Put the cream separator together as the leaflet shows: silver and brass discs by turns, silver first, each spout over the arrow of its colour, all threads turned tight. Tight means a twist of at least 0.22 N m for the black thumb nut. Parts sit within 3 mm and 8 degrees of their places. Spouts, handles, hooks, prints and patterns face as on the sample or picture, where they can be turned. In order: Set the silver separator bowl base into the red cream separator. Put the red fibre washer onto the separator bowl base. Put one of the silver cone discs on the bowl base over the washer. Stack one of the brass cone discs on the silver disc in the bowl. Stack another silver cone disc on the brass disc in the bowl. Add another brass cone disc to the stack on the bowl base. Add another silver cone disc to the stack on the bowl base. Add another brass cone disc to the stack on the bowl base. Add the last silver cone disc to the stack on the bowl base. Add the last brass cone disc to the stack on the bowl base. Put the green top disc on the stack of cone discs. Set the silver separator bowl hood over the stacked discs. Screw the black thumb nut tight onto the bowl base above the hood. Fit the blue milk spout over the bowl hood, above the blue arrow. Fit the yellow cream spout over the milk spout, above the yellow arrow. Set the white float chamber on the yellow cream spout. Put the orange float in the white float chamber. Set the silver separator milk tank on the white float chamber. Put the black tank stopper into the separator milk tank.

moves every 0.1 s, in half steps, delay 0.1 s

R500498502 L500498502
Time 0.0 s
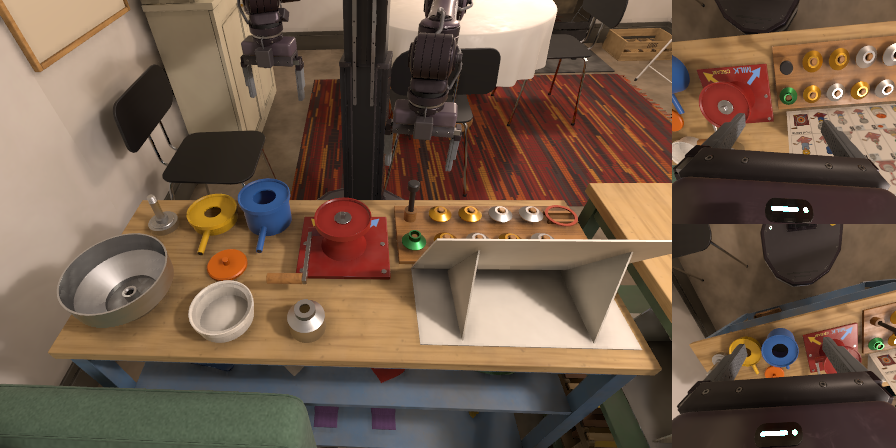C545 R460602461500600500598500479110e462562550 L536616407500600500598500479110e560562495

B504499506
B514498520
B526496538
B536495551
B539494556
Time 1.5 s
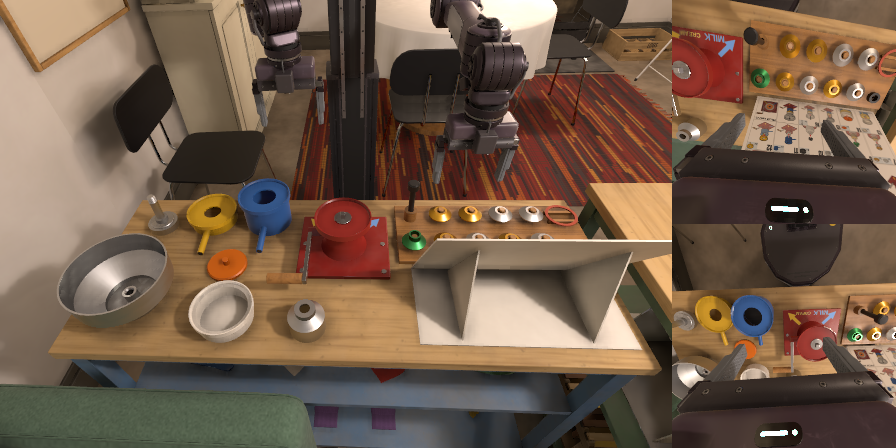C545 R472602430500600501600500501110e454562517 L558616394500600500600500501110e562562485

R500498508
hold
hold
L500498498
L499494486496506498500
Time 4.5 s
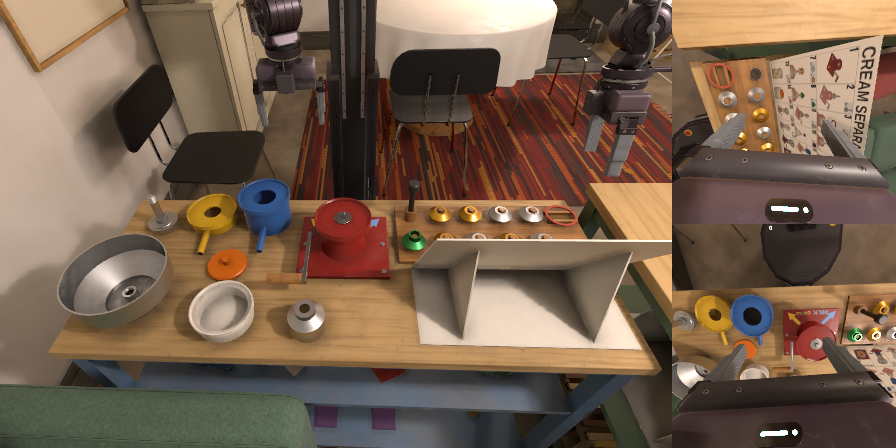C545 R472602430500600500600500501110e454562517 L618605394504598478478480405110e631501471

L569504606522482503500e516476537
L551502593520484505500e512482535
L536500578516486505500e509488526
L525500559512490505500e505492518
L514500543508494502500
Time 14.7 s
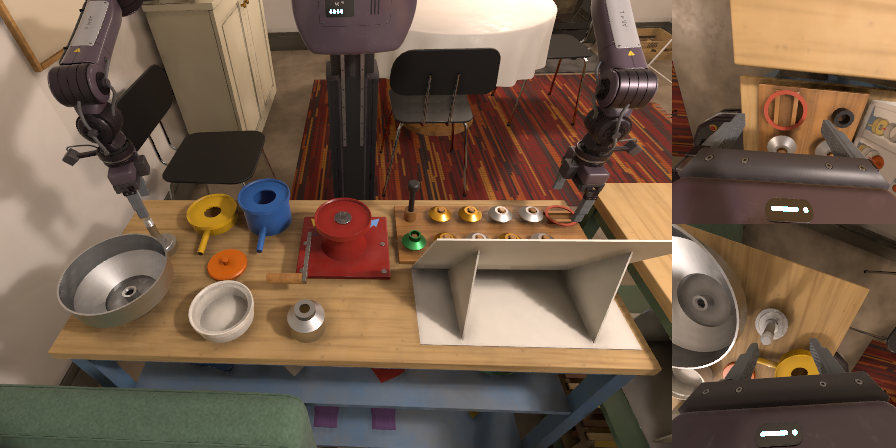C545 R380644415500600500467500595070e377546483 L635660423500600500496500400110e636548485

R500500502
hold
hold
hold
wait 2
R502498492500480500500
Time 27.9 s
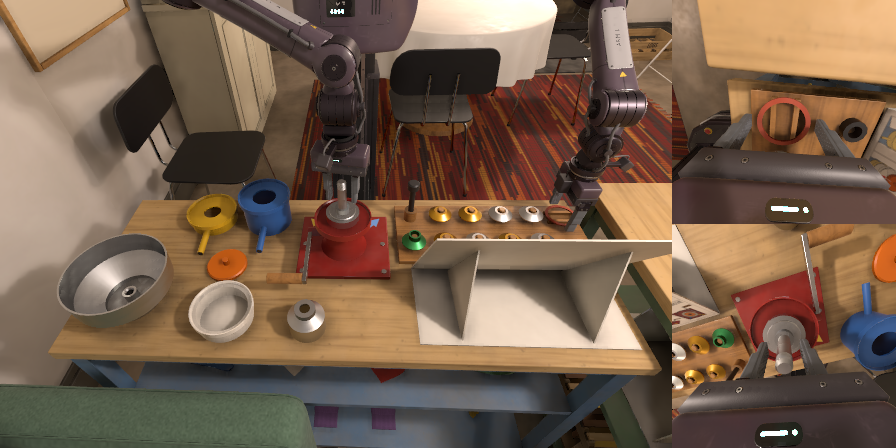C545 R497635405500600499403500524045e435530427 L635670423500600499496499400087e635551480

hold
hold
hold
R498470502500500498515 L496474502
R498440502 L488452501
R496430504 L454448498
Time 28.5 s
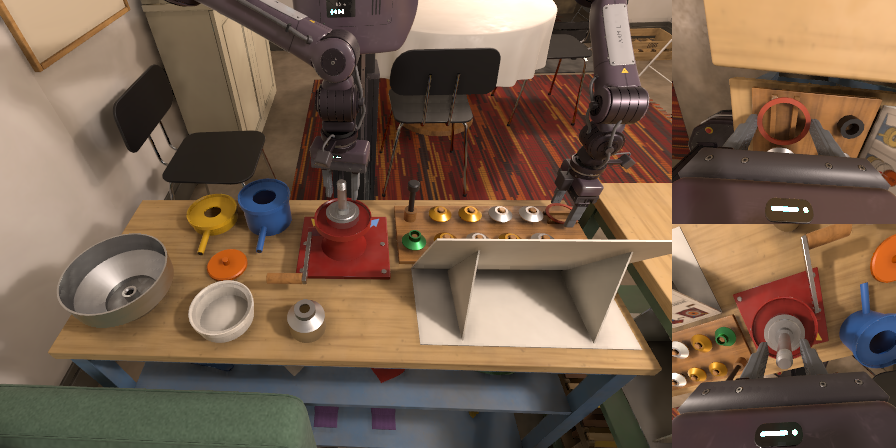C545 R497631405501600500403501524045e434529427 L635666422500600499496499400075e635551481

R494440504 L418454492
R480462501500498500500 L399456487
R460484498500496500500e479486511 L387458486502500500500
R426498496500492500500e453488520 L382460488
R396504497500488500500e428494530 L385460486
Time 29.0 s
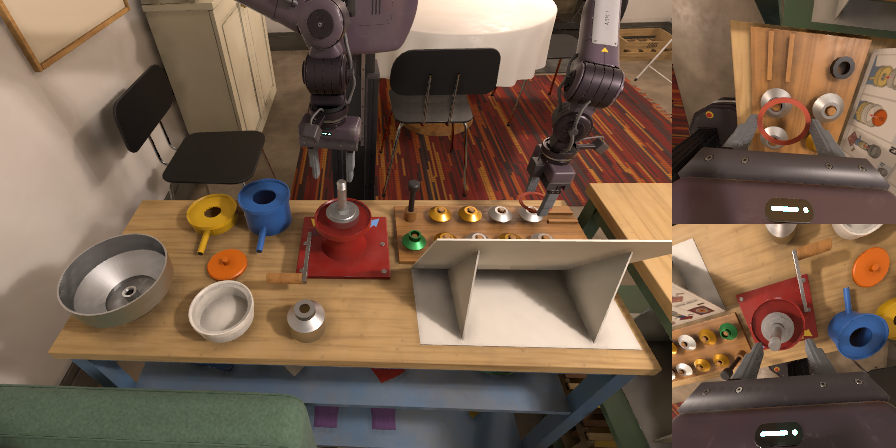C545 R491620405501600499402501521060e428522431 L610654420500600500496500400075e635549481

R380514496500486500500e418502538 L384460488e479498441
R376522496500484500500e422508542 L384460488
R374526496500484500500e430510544 L385460486
R376526496500486500500e427524548 L386462488
R376526494500486500500e429536550 L384460488e448486417
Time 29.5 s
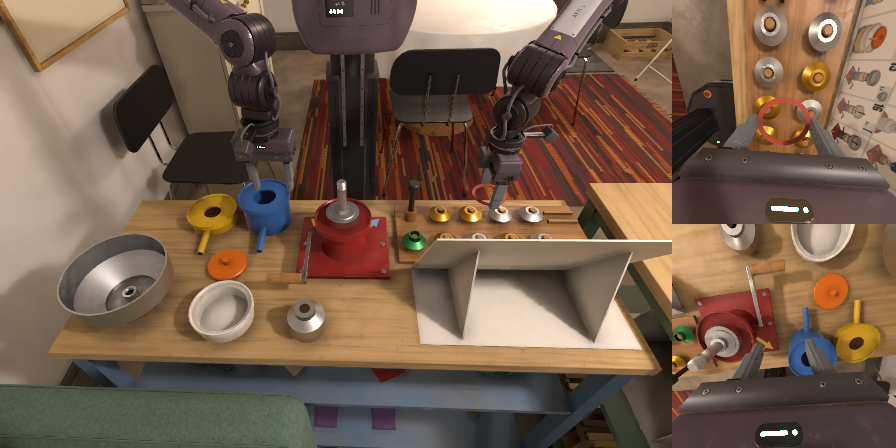C545 R458625403501600500400501507060e407522442 L579644416500600500496500400075e629548466

R376528496500484500500e437540551 L382460488e439466409
R386524496500486502500e452536546 L385460486e427452410
R402520497500488502500 L386460488e416446420
R430514496500490500500e479520525 L388460488e406438427
R456508498e485520515 L389460486500500500500e399448437
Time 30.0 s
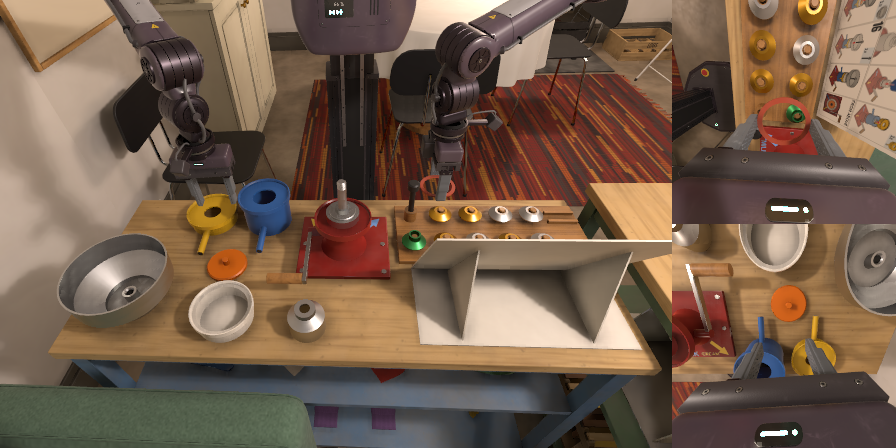C545 R428632401501600500400501495060e390531456 L547633412500600500496500400075e611539443

R480502501500498502500e494514504 L389460486e396454449
Re502504496 L388460488e396462459
L388462488e396480467
L388468488e397488475
R502498502 L396478491e397478485
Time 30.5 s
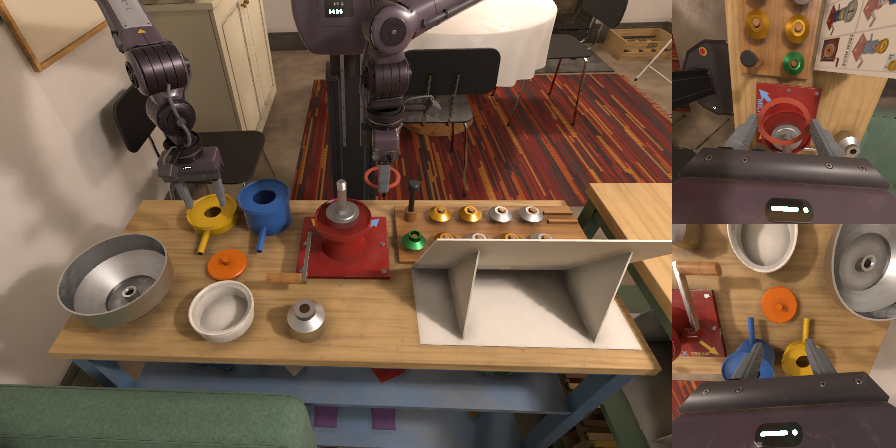C545 R424633401500600500400500493060e388533459 L515623408501600500496501400075e583527430

L410488491e408482493
L436494495
L462498496
L484498499
hold
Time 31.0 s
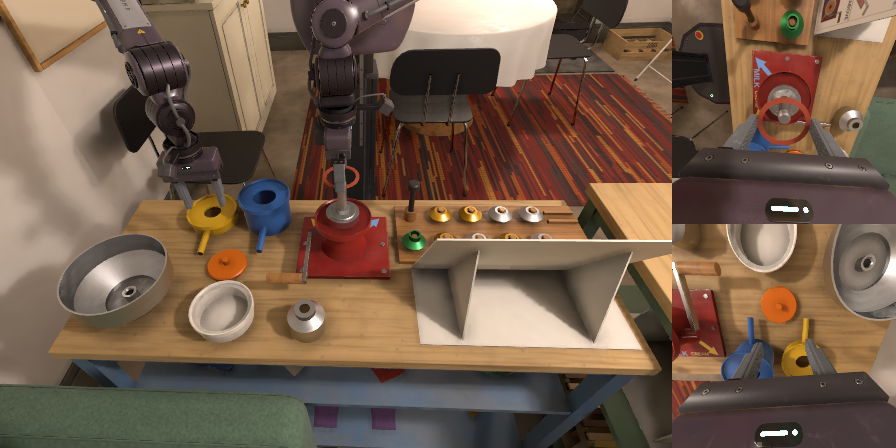C545 R423633401500600500400500493060e388534459 L496621405501600500496500400075e563524428

hold
hold
hold
hold
hold
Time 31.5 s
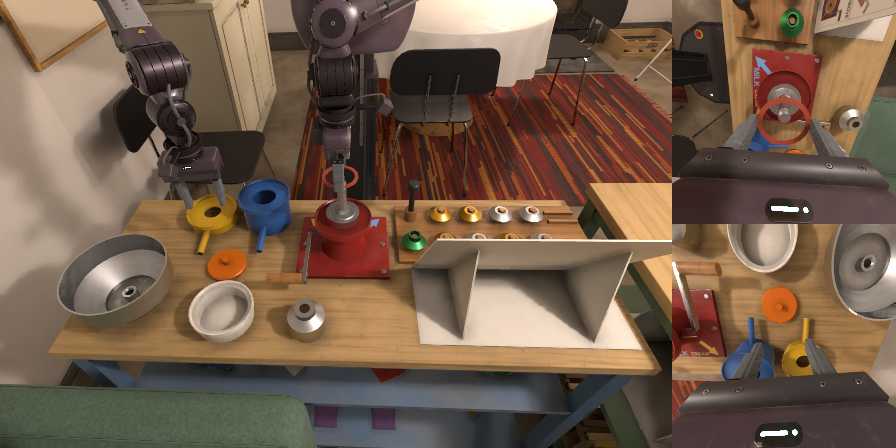C545 R424633401500600500400500493060e388534459 L496620406500600500496500400075e562524428

R506498502 L506500502
hold
hold
hold
R502498504 L506522502
L506548502
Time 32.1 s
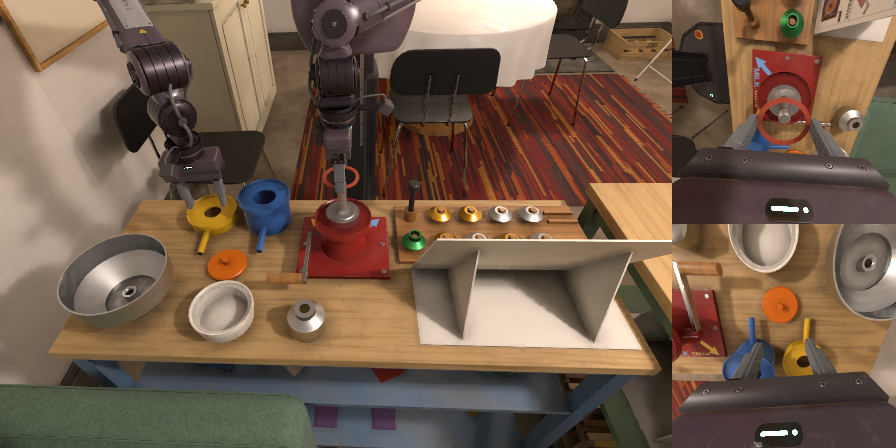C545 R424633401500600500400500493060e388534458 L497621406500600500496500400075e562524428

L506568500
L502574502
L502566502498500500500
L502550502e486526497
L502534502
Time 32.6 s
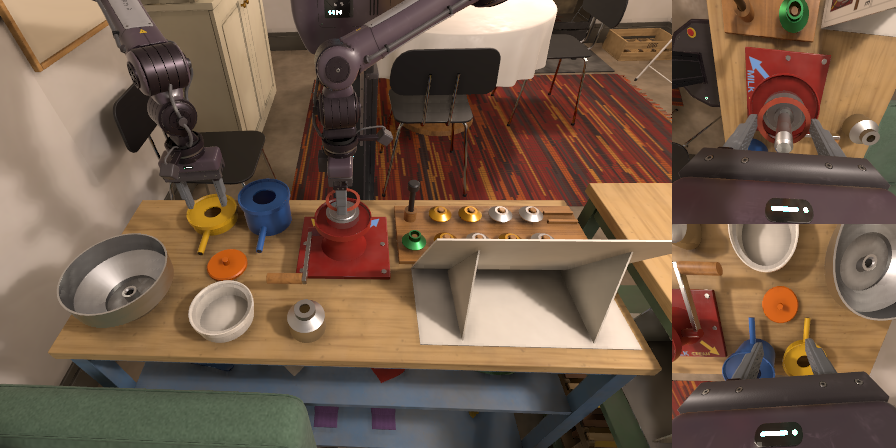C545 R424633401500600500400500493060e388534458 L497638405501600500496500400075e560535426

L502524504
L502512502
hold
hold
hold
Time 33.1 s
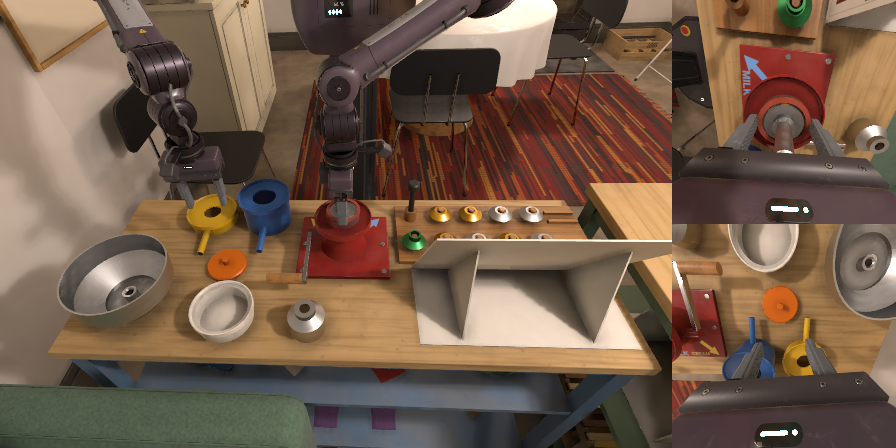C545 R424633401500600500400500493060e388533458 L497644405501600500496500400075e559537426

L502498502500500500516
hold
hold
hold
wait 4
L514478503
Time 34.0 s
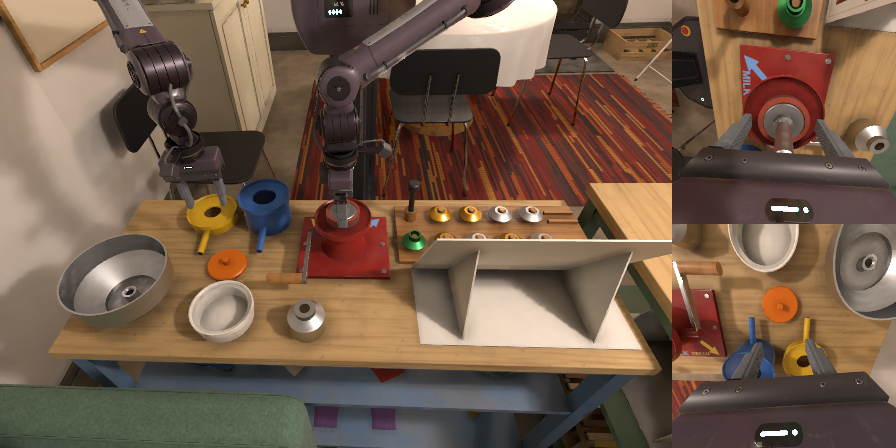C545 R424633401500600500400500493060e388533458 L497644405501600500496500400091e559537426

L530464502
L564480499
L596508499500500500485
L614524496e586496510
L618530496e585496516
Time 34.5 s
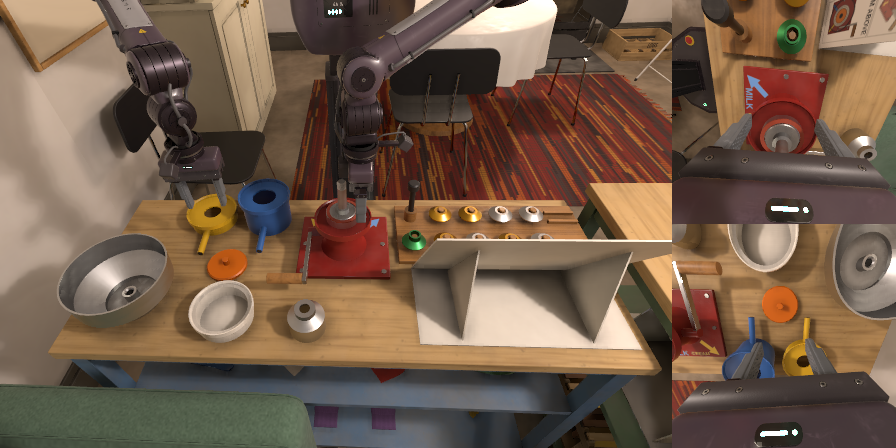C545 R424633401500600500400501493060e388533458 L510641405501600499496499400091e571534426

L616530496e583504520
R500498502 L616530498e579506524
L618532498500500500500e581520530
L618532496e586528538
L618532496e586546546
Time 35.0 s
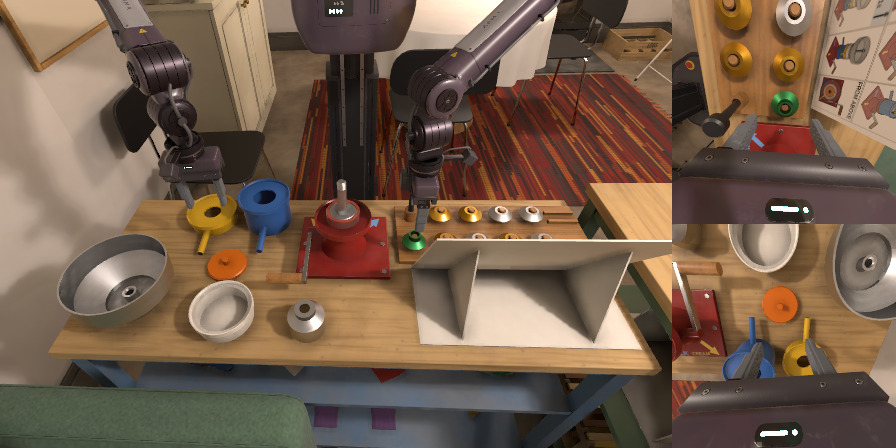C545 R424633401500600500400500493060e388533458 L542649403500600500496500400076e595536433

Re504500494 L616532496500500500500e578546550
L606528497e556530543
L590522499e542526536
L564516499500500500500
L542510500
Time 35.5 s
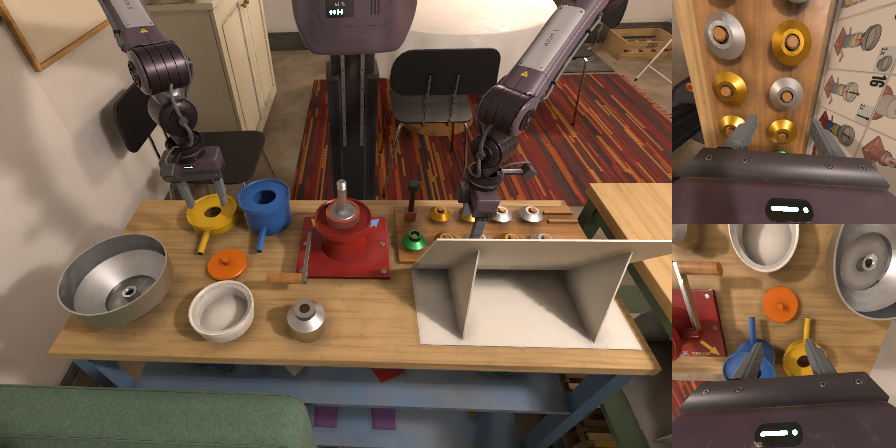C545 R424633401500600500400500493060e388533458 L572658402500600500496500400076e614545446

L520504501
hold
hold
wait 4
L498498500
hold
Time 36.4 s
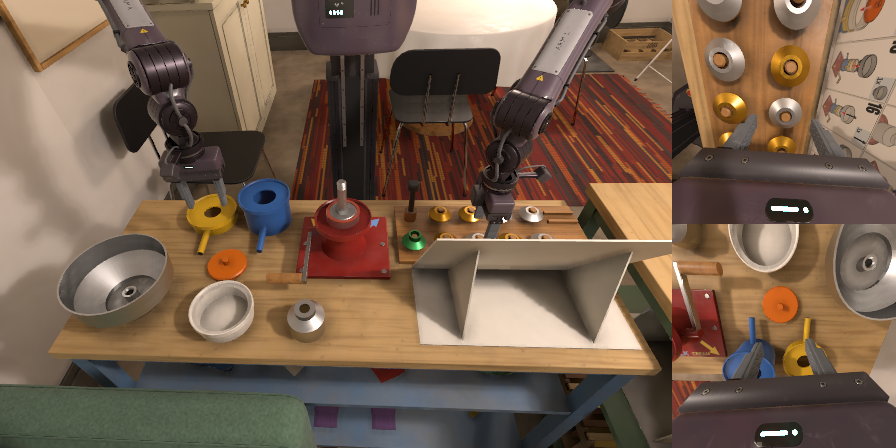C545 R424633401500600500400500493060e388533458 L578659402500600500496500400076e617546448

hold
hold
L498520500
L498540498
L498544500
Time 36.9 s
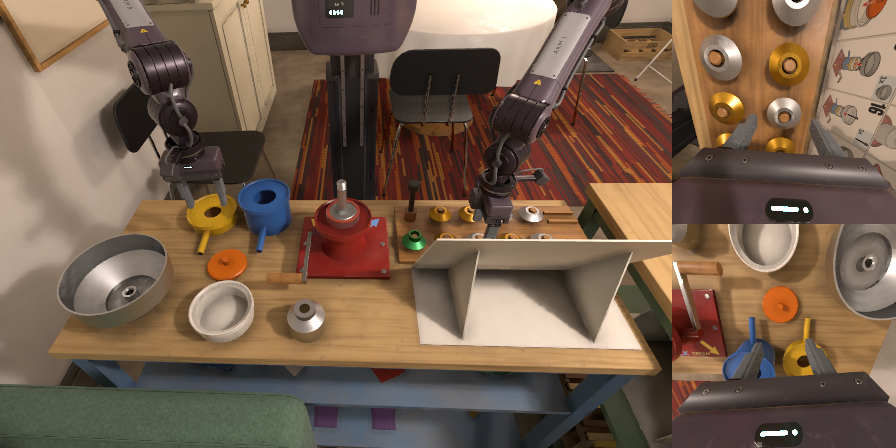C545 R424633401500600500400500493060e388533458 L577662401500600500496500400076e616547447

L500538500
L500522502
hold
hold
L502498502500500500478
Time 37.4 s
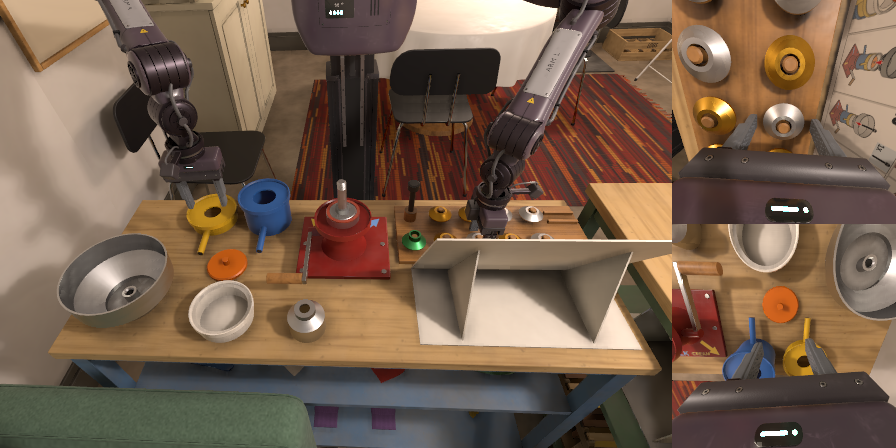C545 R424633401500600500400500493060e388533458 L577669401500600500496500400076e613551446

hold
hold
hold
L500498502
hold
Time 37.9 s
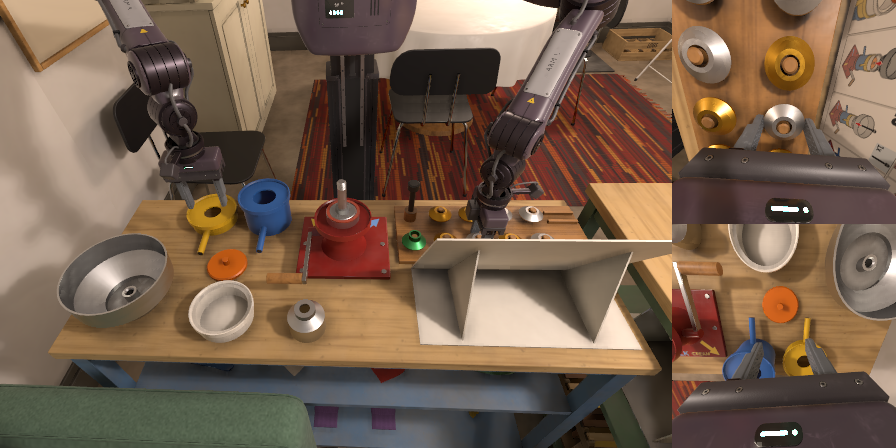C545 R424633401500600500400500493060e388533458 L577669401500600500496500400058e613551446

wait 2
L500472502
L496442502
L472422503
L446416507e491464488
L418422506e473468471
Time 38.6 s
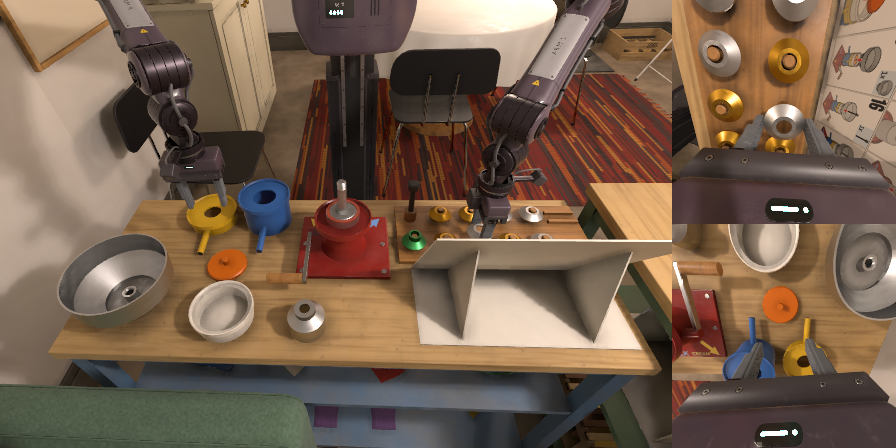C545 R424633401500600500400500493060e388533458 L575658401500600500496500400057e616547447

L400436507e456476462
L393446509
L392446506
L393444509
L393444509e430476460
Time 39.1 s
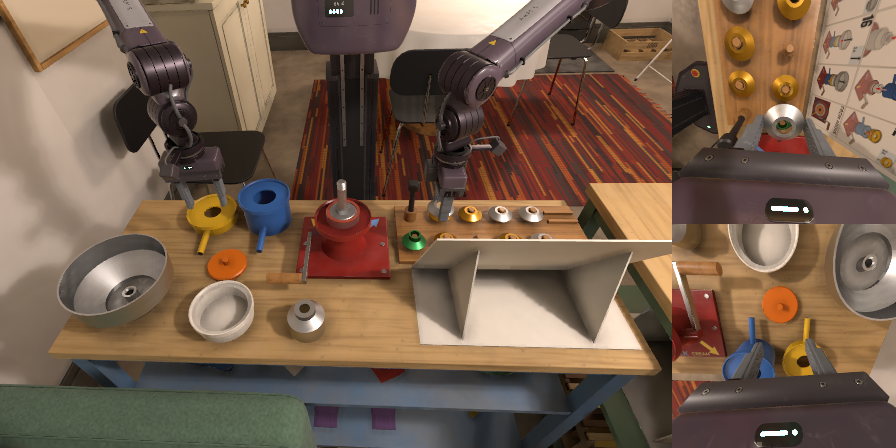C545 R424633401500600501400500493060e388533458 L548641403500600500496500400057e605540438

L393444509e414458462
L394444507e409444469
L394446507e407450477
L395450509498500500500e407472481
L402462507e411476487
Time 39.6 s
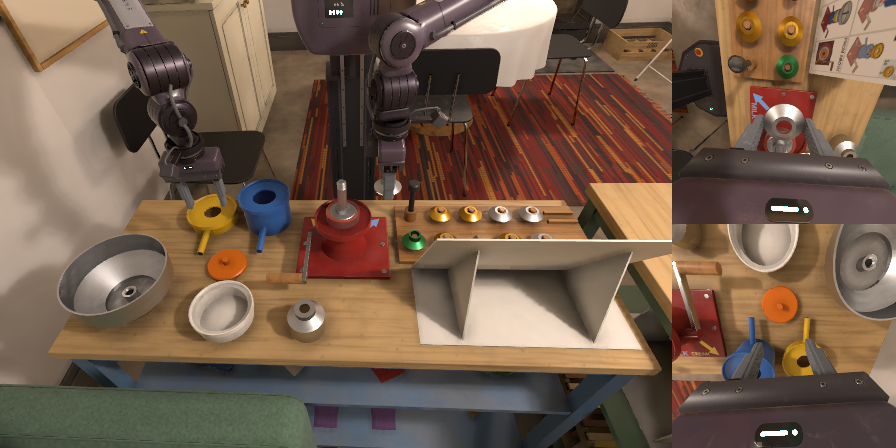C545 R424633401500600500400500493060e388533458 L518626404500600500496500400057e582529429

L415480508e416476496
L438490505500500502500e436488499
L462496504e460502498
L484498503e480502499
hold
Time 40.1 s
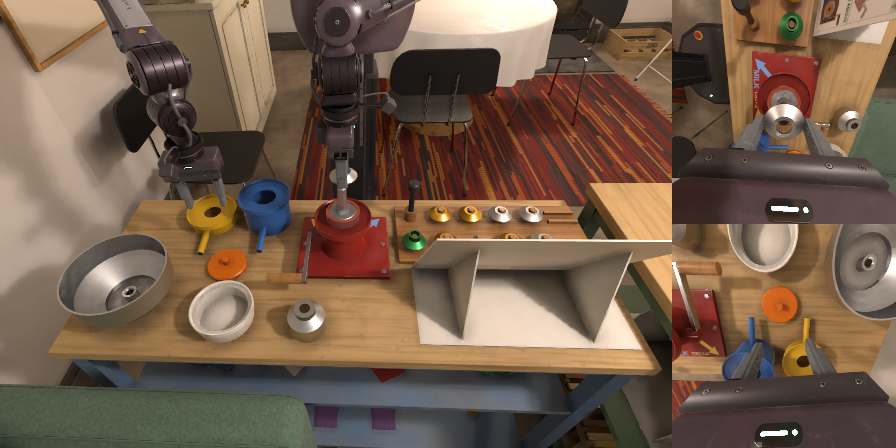C545 R424633401500600500400501493060e388533458 L497620406500600500496500400057e563524428

hold
hold
hold
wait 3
L504498502
hold
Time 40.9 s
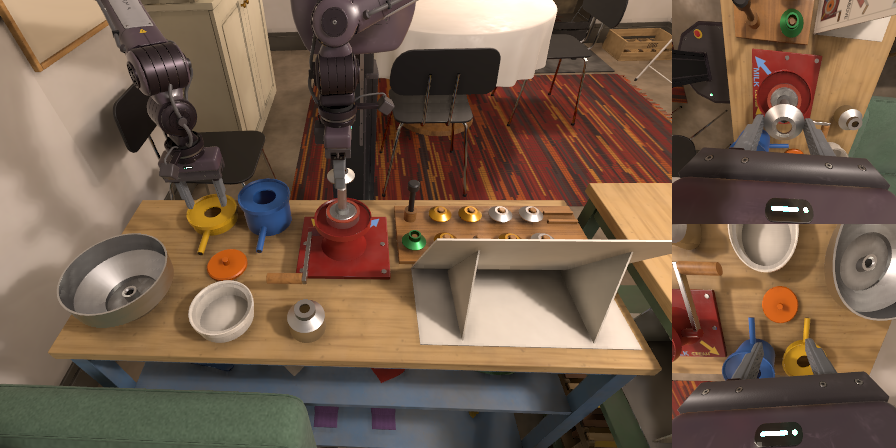C545 R424633401500600500400500493060e388533458 L497620406500600500496500400057e563524428

hold
hold
L502518502
L502536500
L502538500
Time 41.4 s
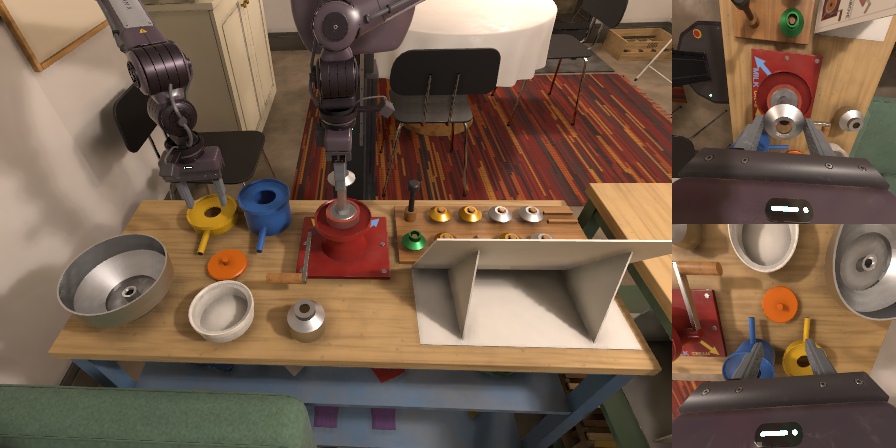C545 R424633401500600500400500493060e388533458 L497623406500600500496500400057e563525428

L502532502500500500500
L502540504
L502552502
L502558502
L502554502
